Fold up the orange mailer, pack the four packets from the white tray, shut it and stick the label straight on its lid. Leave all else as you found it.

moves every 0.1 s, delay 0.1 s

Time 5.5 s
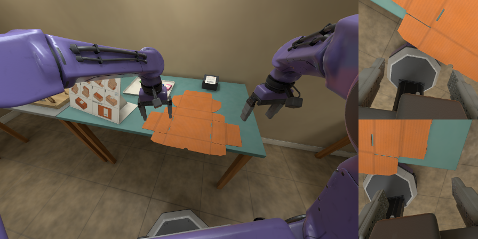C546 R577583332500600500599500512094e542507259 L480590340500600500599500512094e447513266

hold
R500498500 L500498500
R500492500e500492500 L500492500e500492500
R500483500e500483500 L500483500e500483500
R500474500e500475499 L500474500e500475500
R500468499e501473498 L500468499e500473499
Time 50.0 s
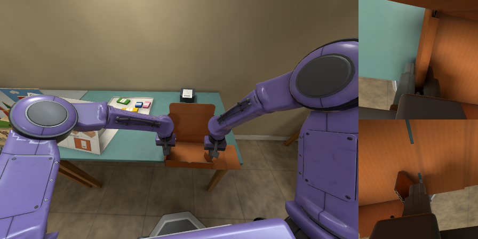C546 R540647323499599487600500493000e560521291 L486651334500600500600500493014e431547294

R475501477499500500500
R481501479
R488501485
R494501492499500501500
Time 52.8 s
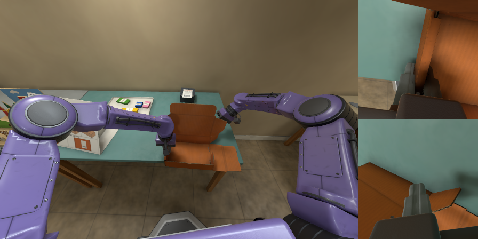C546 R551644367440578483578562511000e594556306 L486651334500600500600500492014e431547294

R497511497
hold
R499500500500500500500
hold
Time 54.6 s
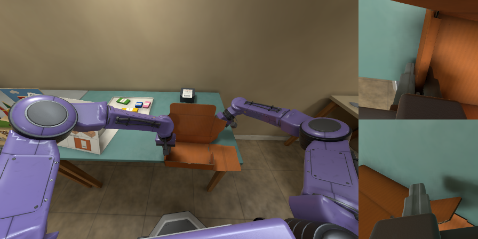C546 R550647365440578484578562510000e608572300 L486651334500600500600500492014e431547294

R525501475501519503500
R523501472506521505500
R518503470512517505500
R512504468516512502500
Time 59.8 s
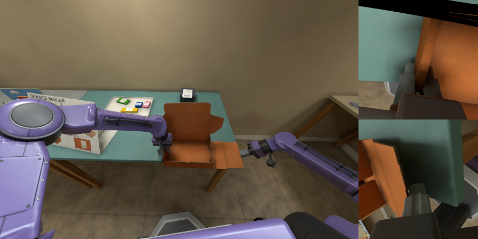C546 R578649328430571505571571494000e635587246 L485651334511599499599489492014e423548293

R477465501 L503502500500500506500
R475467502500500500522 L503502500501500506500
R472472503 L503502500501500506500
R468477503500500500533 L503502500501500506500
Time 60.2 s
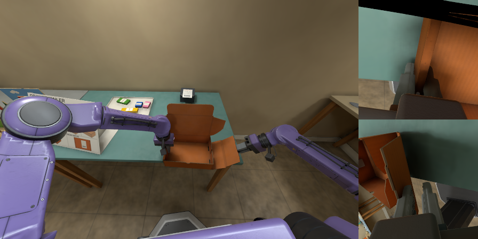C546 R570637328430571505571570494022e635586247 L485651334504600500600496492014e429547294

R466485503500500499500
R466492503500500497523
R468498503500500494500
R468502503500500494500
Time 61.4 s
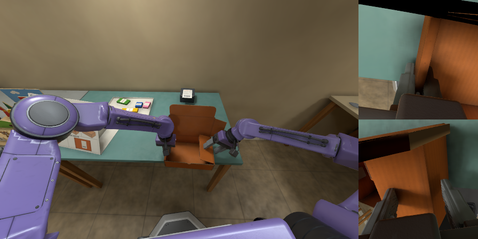C546 R541641330452588504588548494064e626562277 L486651334500600500600500492014e432547294

R499511501499500482500
R500511501499500487492
R501515501499500491500
R502520500500500491490
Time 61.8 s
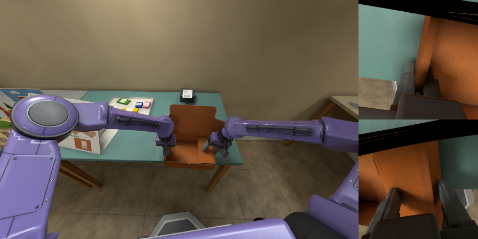C546 R541645330469595503595531493057e619554285 L486651334500600500600500492014e432547294

R504522502503501480500e463479529
R506522504508501469490e439466539
R508516510520502468494e435461533
R509510515531501476500e448470521
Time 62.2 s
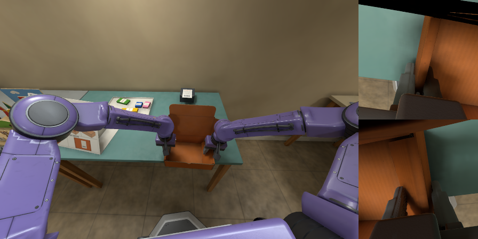C546 R543652332498599512600503493040e602544296 L486651334500600500600500492014e432546294

R510503517538500486496e468486512
R510499517537498491486e481499511
R507497512526498496500e491504507
R507497508514500497490e497503503
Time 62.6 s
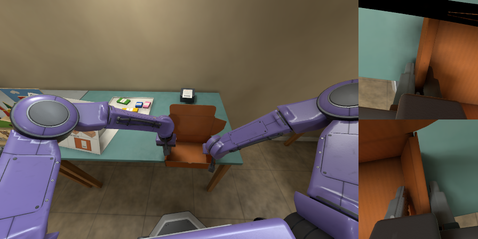C546 R545652336509586550600493494032e594541300 L486651334500600500600500493014e432547294

R506497505505501498490
R505496504502502498490
R504494503501501498490
R503494502501502498490
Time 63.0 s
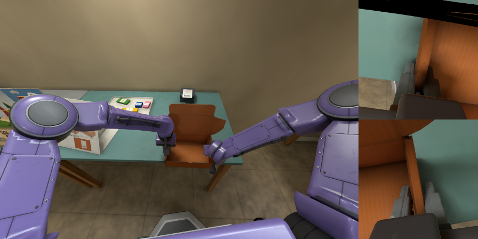C546 R546651337509584554600493494019e595540298 L486651334500600500600500493014e431546294

R502495502500501498491
R501497502500501498492
hold
hold
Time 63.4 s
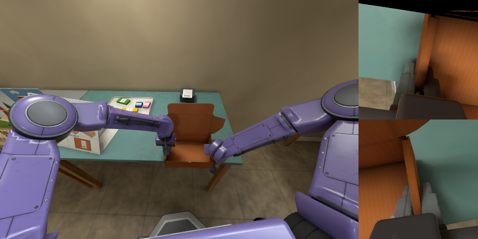C546 R547649337510584554600492494014e595539298 L486651334501600500600499493014e431546294

R502509501500502499504
R503518501
R503523501
R503520501500501498506
R503519501
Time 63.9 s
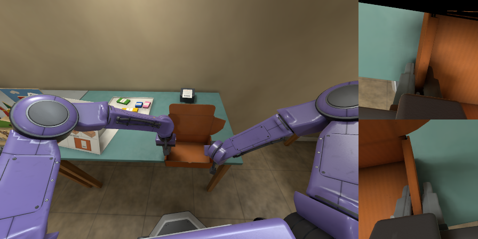C546 R547653337509584554600493494017e594543301 L486651335500600500600500493014e432547295

R503514502500501498509
R503512502
R503511503502502499510
R503511503
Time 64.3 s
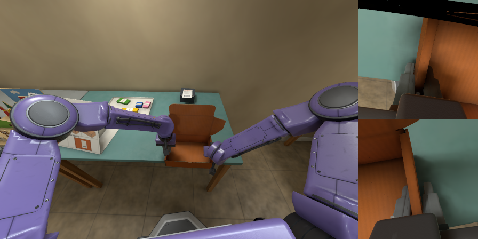C546 R547655337510585552600492494027e594543302 L486651335500600500600500493014e432547295

hold
hold
hold
R503510504503501499492
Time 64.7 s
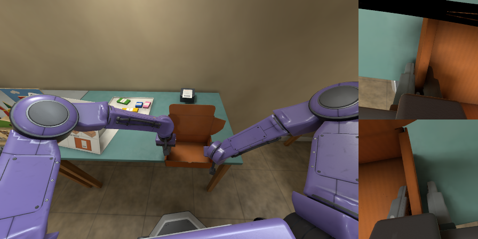C546 R547655337510585551600492494027e594543302 L486651335500600501600500493014e432546295

hold
hold
R503510504504501498503
R503511504
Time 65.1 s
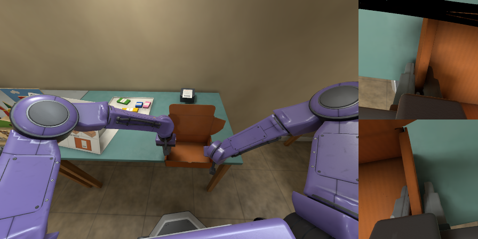C546 R547655337510585551600492494019e594543302 L486651335500600500600500494014e432547295

R503511504504501499506
hold
hold
hold
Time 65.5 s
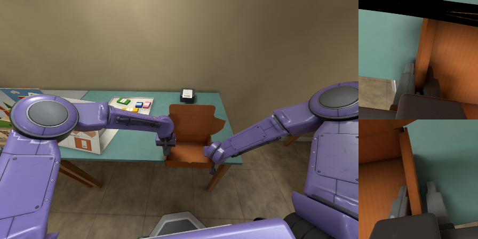C546 R547655337509585551600492494025e594543302 L486651335500600501600500494014e432546295

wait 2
R503502504504502499503
R502493503502502499500
R501491499493502501500
R499492494483501503500
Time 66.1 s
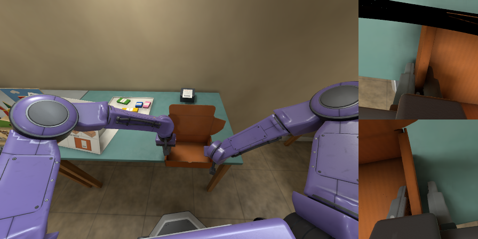C546 R547654337510586551599492493028e594541300 L486651334500600500600500493014e431546294

R498494489474501506500e508486487
R497495487471502507496e511494490
R496494487470502508500e515505494 L500501500
R495494487471502507500e515512498
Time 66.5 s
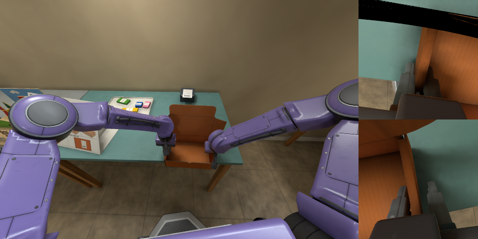C546 R547652333506597523600496493024e597538296 L486651334500600500600500493014e432546294

R496495490479501506500e510513501
R498498495489500503484
hold
R499500500499500500500
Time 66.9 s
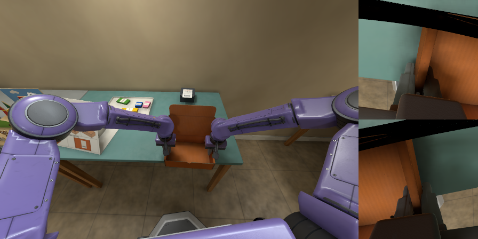C546 R546651330500600501600500493014e600541296 L486651334500600500600500492014e431546294

hold
hold
R500499500 L500499500
R500498500 L500497500
L500496500
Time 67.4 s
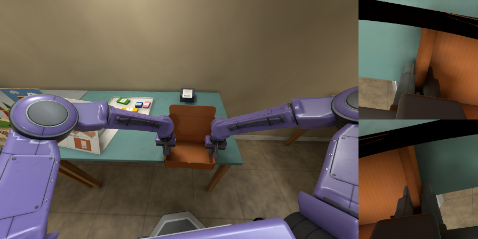C546 R546650330500600500600500493014e600541295 L486651334500600500600500493014e431546294

hold
hold
L500500500500500500500
R500500500
hold
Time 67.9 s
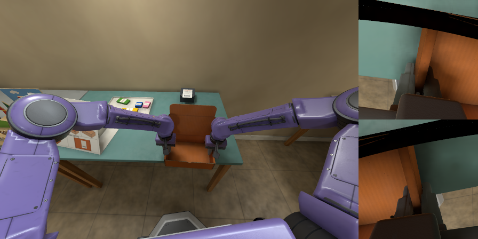C546 R546650330500600500600500493014e600541295 L486650334500600500600500493014e431546294

hold
hold
R500500499
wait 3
B503500497
B510500486
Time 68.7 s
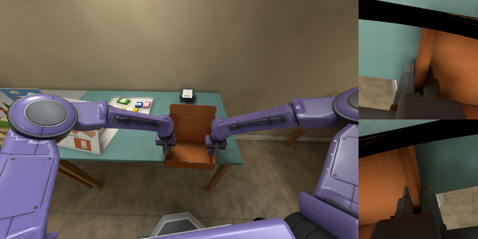C546 R546650330500600500600500492014e600541296 L486650334500600500600500493014e431546294

R500500500 B521499470
L501501502 B533498451
R502501502 B543497437
L503501502 B550497428
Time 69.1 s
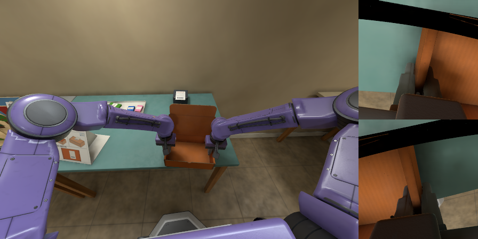C546 R546650330500600500600500492014e601541296 L486650334500600500600500492014e432546294

R502501500 B555496423
B557496420
B556495421
B552496427
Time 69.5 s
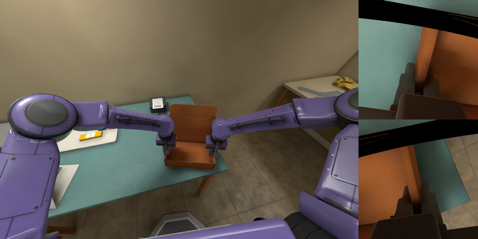C546 R546650329500600500600500492014e601541295 L487650334500600500600500492014e432546293

B545497436
B536497450
R499498498 B526498464
R498498498 L499498498 B514499482
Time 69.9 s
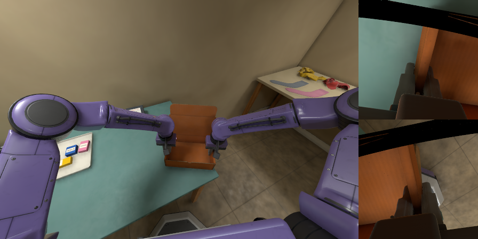C546 R546650329500600500600500492014e601541294 L486650334500600499600500492014e432546293

hold
L497499498
Le496502500
hold
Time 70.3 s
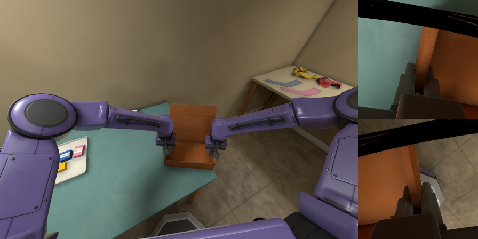C546 R546650330500600500600500492014e601541296 L486650334500600500600500493014e432546294

hold
hold
L500499500
hold
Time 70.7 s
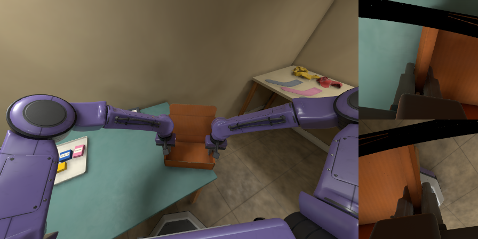C546 R546650329500600500600500492014e600541295 L486650334500600500600500493014e431546294

hold
hold
R482497499500496500500 L482497491500496500500
R464494497500492499500 L464494482500492500500
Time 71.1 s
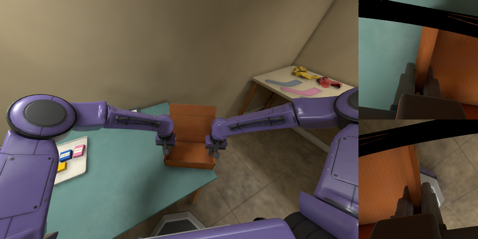C546 R545650329500600500600500493014e599541295 L485650333500600500600500493014e430546293

R448493496500489499500e463496519 L448492474500490500500e461477479
R444494496500489499500e462499519 L445494473500489500500e460480477
R445498497500489500500e462503518 L446498473500489500500e461484476
R447501498501489501500e460505517 L449501474499489500500e464487476
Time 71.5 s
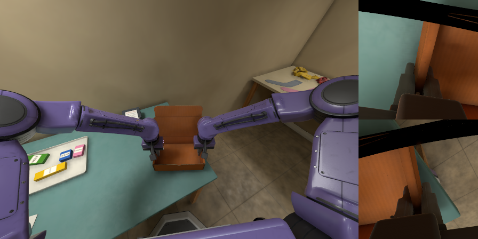C546 R527648328501600499600499506014e587540302 L467648325500600501600500506014e417538286

R447505498501489501500 L449505474499489501500e466490476
R448507497501489501500 L451507475499489501500
R463507498 L465508481
R481506499501496501500 L483506490499496500500
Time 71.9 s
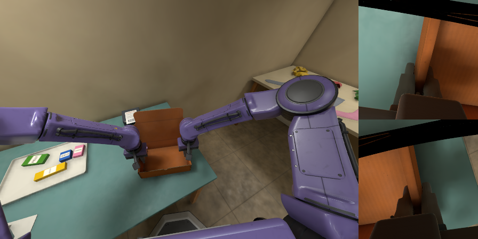C546 R510650327501600499598499519014e572543308 L451650316500600501598500519014e407535278

L497503497
hold
hold
hold
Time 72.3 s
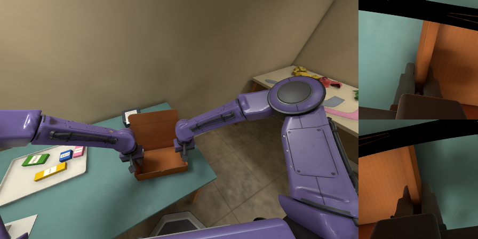C546 R508651327500600500598500520014e571543308 L449651316499600501598500520014e406535277

R500501500
R501501500500500500516 L500500500499500500516
R501501500
hold
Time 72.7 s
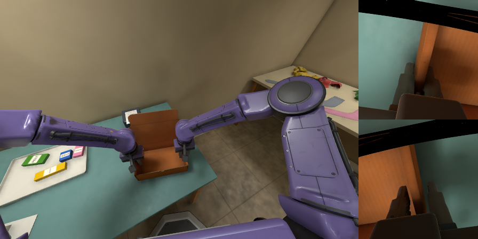C546 R508651327500600500598500520030e571543308 L449651316500600501598500520030e406535277

hold
R501495500 L499496500
R503471500500499500500 L497473499500498500500
R509444501500495502504e529476482 L491449497501494501515e486476466
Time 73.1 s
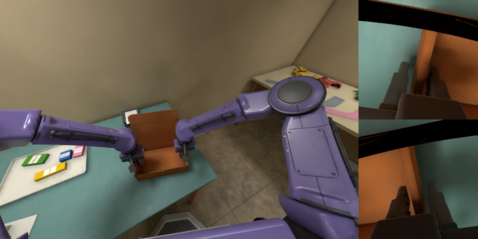C546 R509649327500600500598500520030e572542307 L449649315500600500598500520030e405534276

R526432502502484505500e559480473 L473447492503483503500e482470454
R546438502503471509506 L453463485504471505523e484473451
R561448503504462511500 L438482482505462506500e488476453
R567453505506459512503 L433489484506458506508e492479455
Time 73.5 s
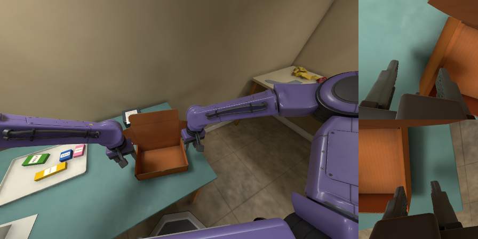C546 R521627329491600502588507546037e597539297 L436634312495600504588502547057e400524260

R568454505508458512500 L429493485506458506500e495482460
R564457504509461511500 L425494487506458506504e498486466
R544469502507472507500 L420497489504458506500e499491475
R523485501 L416499494502458506500e499496485
